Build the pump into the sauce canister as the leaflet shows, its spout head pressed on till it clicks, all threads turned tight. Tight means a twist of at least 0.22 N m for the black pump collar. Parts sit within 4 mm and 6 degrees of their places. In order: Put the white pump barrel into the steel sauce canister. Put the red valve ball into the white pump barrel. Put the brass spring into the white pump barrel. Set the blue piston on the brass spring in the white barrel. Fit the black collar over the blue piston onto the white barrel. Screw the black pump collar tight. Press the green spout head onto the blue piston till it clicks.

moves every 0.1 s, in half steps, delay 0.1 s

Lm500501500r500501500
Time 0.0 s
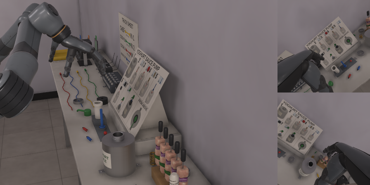C521 R448597552500600500598500522096t517487622i529606624m506607625r482607621e416579460 L414611645499600499403499478096t517513622i529394623m506393625r482393621e322619662

R501490493 L509496504t500495502i499506501m500506500r501506500
R502476483 L525488509t500489502i499511501m500512500r501512500
R502474458 L547504515i499512501m500512500r501512500
R503486427 L566536521t500489500i499511500m500512500r501512500
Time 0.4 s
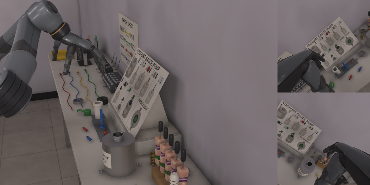C521 R448593548500600500598500522096t517487622i529606623m506607625r482607621e415578457 L419611647499600499403499478082t517503624i528405625m506404625r483404621e323612661

R509500408 L575564525t500491500i500505500m500505500r500505500
R509514404 L573578524t500497500i500504500m500505500r500504500
R508526407e449522416 L564588522501500497500i500501500m500501500
R506534412 L554592518t500490500i500506500m500504500
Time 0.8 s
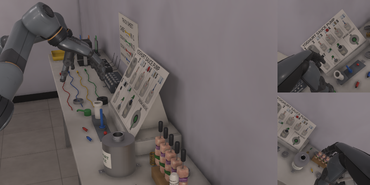C521 R450596527500600500598500522096t517487622i529606623m506607625r482607621e406583439 L434626652499600500403499477070t517497624i527411625m506411625r484411621e326607661

R505544417 L545602516t500498500i500501500m500501500
R505554422 L539606513t500492500i500505500m500503500
R506560435 L529602507t500503500i500498500m500499500
R504564454500500500500 L518594504
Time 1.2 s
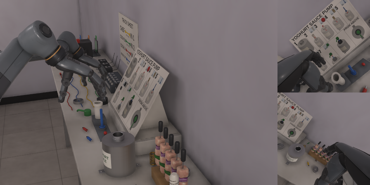C521 R451607510500600500597500522096t517487622i529606623m506607625r482607621e392588425 L443648655499600499403499478060t517491624i527415625m506413625r484411621e331618662

R502556474 L509578504
R500540488 L504556503
R501524497 L502532499502500499500
L502512499
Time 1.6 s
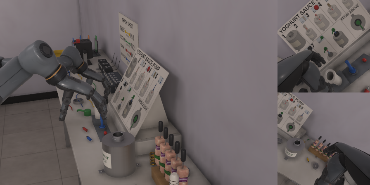C521 R451616507500600500597500522096t517487622i529606623m506607625r482607621e387590421 L444661656500600499403499477066t517494624i527412625m506412625r484411621e331623662

R499502498
hold
Lt500502500m500501500
L498504501t500497500i500504500m500505500r500505500
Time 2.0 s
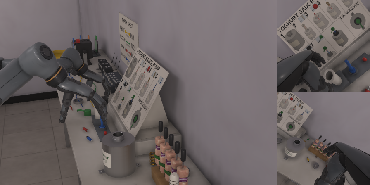C521 R451617507500600500597500522096t517487622i529606623m506607625r482607621e386590421 L444661656500600500403500477066t517495624i527412625m506412625r484411621e331624662

L498512501t500497500
L499522498i500504500m500505500r500505500
L499528498t500497500i500505500m500505500r500505500
L500528500i500505500m500505500r500505500
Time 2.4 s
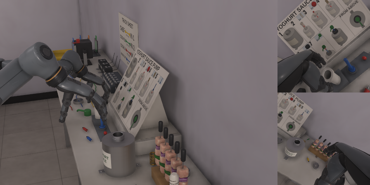C521 R451617507500600500597500522096t517487622i529606623m506607625r482607621e387590421 L444666656500600500403500477057t517492624i527417625m506418625r484418621e330625662

L500520500i500505500m500505500r500505500
L500512500t500497500i500505500m500505500r500505500
Li500505500m500505500r500505500
Lt500496500i500505500m500505500r500505500
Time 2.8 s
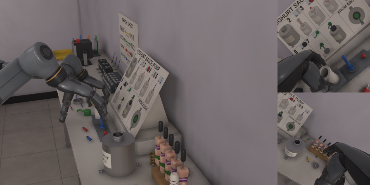C521 R451617507500600500597500522096t517487622i529606623m506607625r482607621e387590421 L444669656500600500403500477049t517489624i526423625m506424625r485423621e330626662

Lt500496500i499505500m500505500r500505500
Lt500496500i499506500m500505500r500505500
Lt500495500i499506500m500505500r500505500
Lt500498500i500501500m500501500r501506500
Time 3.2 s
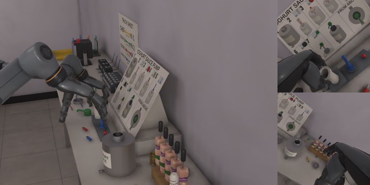C521 R451617507500600500597500522096t517487622i529606623m506607625r482607621e387590421 L444669656500600500403500477040t517486624i526429625m506430625r485430621e330627662

Lt500491499i500503499m500501499
Lt501485498i500507498m500502499
Lt501483497i499509498m500504499
Lm500505498
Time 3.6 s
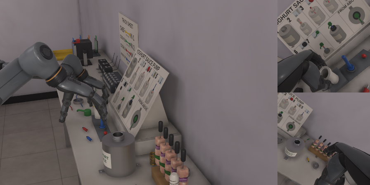C521 R451617507500600500597500522096t517487622i529606623m506607625r482607621e387590421 L444669656500600500403500477039t517484624i526428625m506429625r486435621e330627662

L500484500t502483497i499512497m500508498r500502500
L500464500
L501436497r500502500
L501414493500502500500
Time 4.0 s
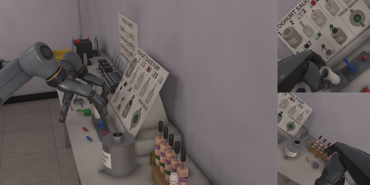C521 R451617507500600500597500522096t517487622i529606623m506607625r482607621e387590421 L444661656500600500403500477038t517484624i526429625m506430625r486436621e331624662

L505404477
L513410457500502500500
L518424438500504500500
L523436426
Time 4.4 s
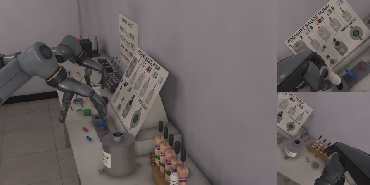C521 R451617507500600500597500522096t517487622i529606623m506607625r482607621e387590421 L446642647500600500402500480038t517484624i526429625m506430625r486437621e337620662

L527444417500504500500
L529452411498504501500
L529460407498504501500
L529466407499504498500
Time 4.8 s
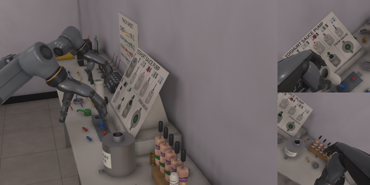C521 R451617507500600500597500522096t517487622i529606623m506607625r482607621e387590421 L452632628499600500402499482038t517484624i526429625m506430625r486437621e353621659

L528470405499504498500
L529474404500504500500
L529478404500506500500e574486464
L531480403
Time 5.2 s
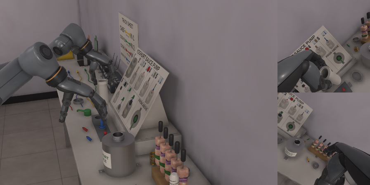C521 R451617507500600500597500522096t517487622i529606623m506607625r482607621e387591421 L458626607500600500401500486038t517484624i526429625m506430625r486437621e370620652

L530484401499504498500
L528488402499504498500
L528492402500504500500
L530496401500506500500
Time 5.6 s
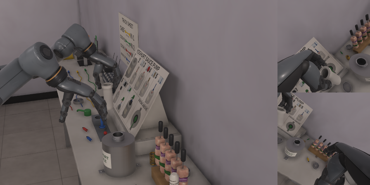C521 R451617507500600500597500522096t517487622i529606623m506607625r482607621e387591421 L465623585500600500401500488038t517484624i526429625m506430625r486437621e384618640

L532502400
L530506401499504498500
L527516408
L523526421499502498500e531496453
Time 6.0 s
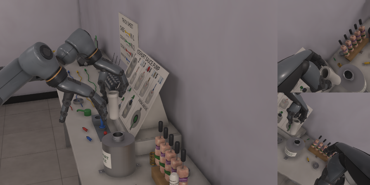C521 R451617506500600500597500522096t517487622i529606623m506607625r482607621e387591421 L471625563500600500400500491038t517484624i526429625m506430625r486437621e395616626

L517530447
L509532475499502498500
L501524493
hold
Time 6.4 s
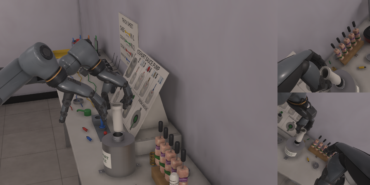C521 R451617506500600500597500522096t517487622i529606623m506607625r482607621e387590421 L474631556500600500400500492038t517484624i526429625m506430625r486437621e398617622

Lt503482497i499511498
hold
hold
L498502501
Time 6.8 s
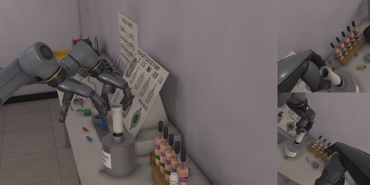C521 R451617506500600500597500522096t517487622i529606623m506607625r482607621e387590421 L473631556501600500400501493038t518484624i526429625m506430625r486437621e398618622

L495506503
L495512503
L496516502
L498526501501500502500
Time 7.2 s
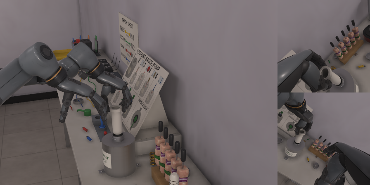C521 R451617507500600500597500522096t517487622i529606623m506607625r482607621e387590421 L473634556501600500400501493038t518484624i526429625m506430625r486437621e397619623

L500538500
L502552499
L502562499
L500564500
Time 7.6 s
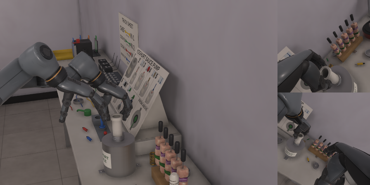C521 R451617507500600500597500522096t517487622i529606623m506607625r482607621e387590421 L473644556500600500400500492038t518484624i526429625m506430625r486437621e396625624

L500562500
L499550498
L499534498
L500520500
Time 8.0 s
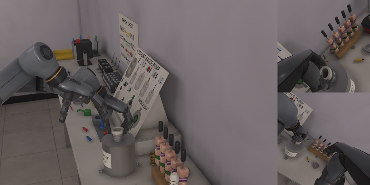C521 R451617507500600500597500522096t517487622i529606623m506607625r482607621e387590421 L473656556500600500400500492038t518484624i526429625m506430625r486437621e395630625

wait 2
Lt501483497
Lt500492499i500505499m500503499
Lt500501500i500499500m500499500
L500500500r500499500
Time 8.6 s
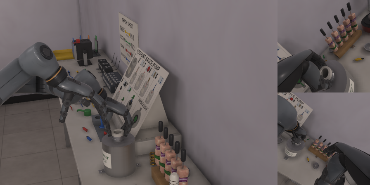C521 R451617507500600500597500522096t517487622i529606623m506607625r482607621e387590421 L473656556500600500400500492040t518485624i526428625m506429625r486437621e394631625

L500496500t500501500i500499500m500499500r500498500
L500478500t500502500i500498500m500498500r500497500e503484501
L498454501t500503500i500497500m500497500r500496500e504472503
L499426510t500505500i501492500m500491500r499489500
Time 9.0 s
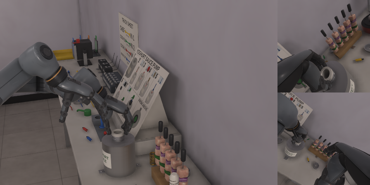C521 R451617507500600500597500522096t517487622i529606623m506607625r482607621e387590421 L473652556500600500400500492045t517487624i526425625m506427625r486434621e395628625

L499410523t500502500i501494500r499486500
L500408541t500499500
L500416557
L500426571t499498500r500498500
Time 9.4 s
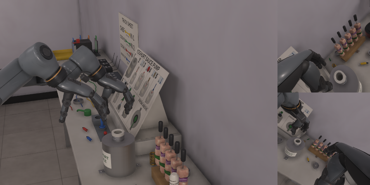C521 R451617506500600500597500522096t517487622i529606623m506607625r482607621e387590421 L473633564500600500400500493053t518489624i527420625m506419625r484420621e394620628

L499436581
L500444587
L500450591e470478537
L499460594e469478535
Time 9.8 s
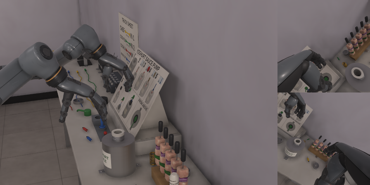C521 R451617507500600500597500522096t517487622i529606623m506607625r482607621e387590421 L473621581500600500400500493052t517488624i527420625m506419625r484420621e391616633

L499466598
L499474598
L499482598
L501494593
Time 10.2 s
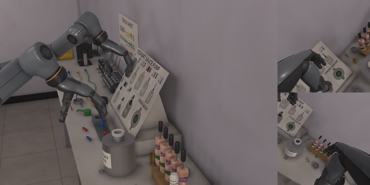C521 R451617507500600500597500522096t517487622i529606623m506607625r482607621e387590421 L473614605500600500400500493052t517488624i527420625m506419625r484420621e382613643

L500504580
L500516555
L500520530
L501514511
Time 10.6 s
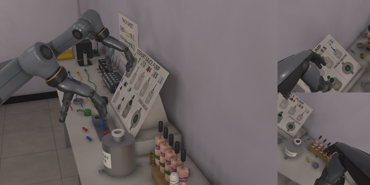C521 R451617507500600500597500522096t517487622i529606623m506607625r482607621e387590421 L474616617500600500400500493052t517488624i527420625m506419625r484420621e378614646

hold
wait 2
L499500498
hold
hold
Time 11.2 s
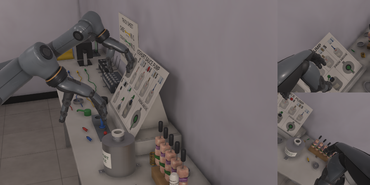C521 R451617507500600500597500522096t517487622i529606623m506607625r482607621e387590421 L474617618500600500400500493052t517488624i527420625m506419625r484420621e377615646

hold
hold
L502500499
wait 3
L498498501
hold
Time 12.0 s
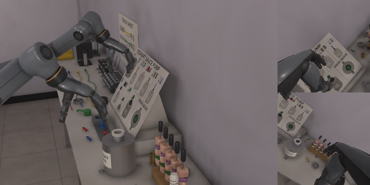C521 R451617507500600500597500522096t517487622i529606623m506607625r482607621e387590421 L474617618500600500400500493052t517488624i527420625m506419625r484420621e377615646

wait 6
L500502500
hold
hold
hold
L500498500
hold
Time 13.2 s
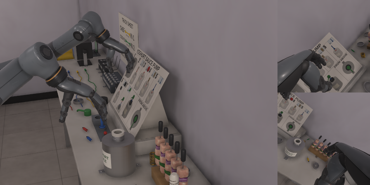C521 R451617507500600500597500522096t517487622i529606623m506607625r482607621e387590421 L474617618500600500400500493052t517488624i527420625m506419625r484420621e377615646

hold
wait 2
L497498499
hold
hold
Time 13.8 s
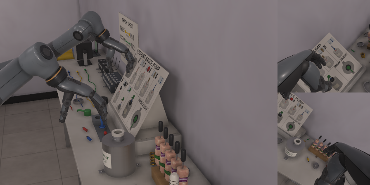C521 R451617507500600500597500522096t517487622i529606623m506607625r482607621e387590421 L474617618500600500400500493052t517488624i527420625m506419625r484420621e377614646

hold
L503502501
hold
hold
hold
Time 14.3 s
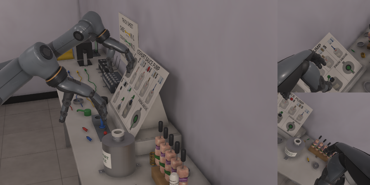C521 R451617507500600500597500522096t517487622i529606623m506607625r482607621e387590421 L474617618500600500400500493052t517488624i527420625m506419625r484420621e378615646

hold
hold
hold
L498498501
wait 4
L500502500
hold
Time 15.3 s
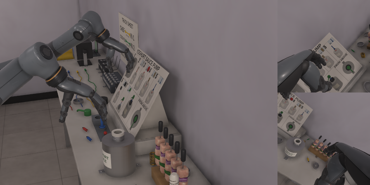C521 R451617507500600500597500522096t517487622i529606623m506607625r482607621e387590421 L474617618500600500400500493052t517488624i527420625m506419625r484420621e377615646

hold
hold
L499498498
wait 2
L502500499
hold
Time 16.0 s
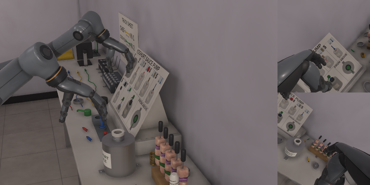C521 R451617507500600500597500522096t517487622i529606623m506607625r482607621e387590421 L474617618500600500400500493052t517488624i527420625m506419625r484420621e378615646

L500500500
hold
hold
L499500503
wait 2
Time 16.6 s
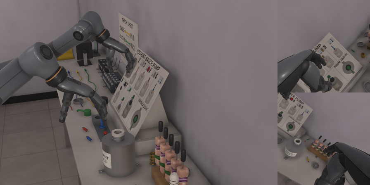C521 R451617507500600500597500522096t517487622i529606623m506607625r482607621e387590421 L474617618500600500400500493052t517488624i527420625m506419625r484420621e377615646

hold
hold
L499500498
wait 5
L500498500
hold
hold
hold
L500500500
hold
hold
hold
L500502500
hold
hold
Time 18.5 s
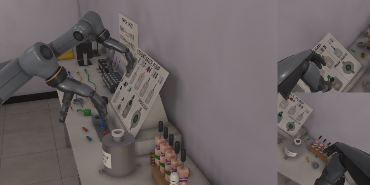C521 R451617507500600500597500522096t517487622i529606623m506607625r482607621e387590421 L474617618500600500400500493052t517488624i527420625m506419625r484420621e378615646

hold
L498498501
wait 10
L499500498
hold
hold
hold
hold
L501498502
hold
hold
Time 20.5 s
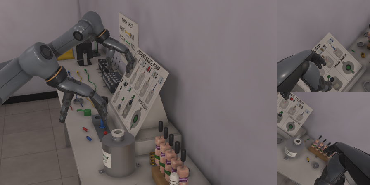C521 R451617507500600500597500522096t517487622i529606623m506607625r482607621e387590421 L474617618500600500400500492052t517488624i527420625m506419625r484420621e377615646

hold
L499502498
hold
hold
L500500500
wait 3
L501498502
hold
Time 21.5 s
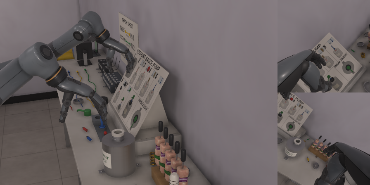C521 R451617507500600500597500522096t517487622i529606623m506607625r482607621e387590421 L474617618500600500400500493052t517488624i527420625m506419625r484420621e378615646

hold
L499500498
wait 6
L498500501
hold
hold
hold
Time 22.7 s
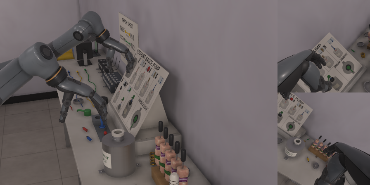C521 R451617507500600500597500522096t517487622i529606623m506607625r482607621e387590421 L474617618500600500400500493052t517488624i527420625m506419625r484420621e377615646

hold
hold
hold
L500498500
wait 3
L500500500
hold
hold
L500502500
hold
hold
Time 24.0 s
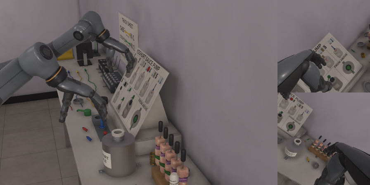C521 R451617507500600500597500522096t517487622i529606623m506607625r482607621e387590421 L474617618500600500400500493052t517488624i527420625m506419625r484420621e377615646

hold
L499498498
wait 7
L501500502
hold
hold
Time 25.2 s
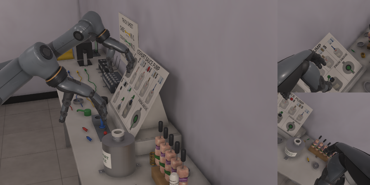C521 R451617507500600500597500522096t517487622i529606623m506607625r482607621e387590421 L474617618500600500400500492052t517488624i527420625m506419625r484420621e378615646

hold
L497500499
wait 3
L500498500
hold
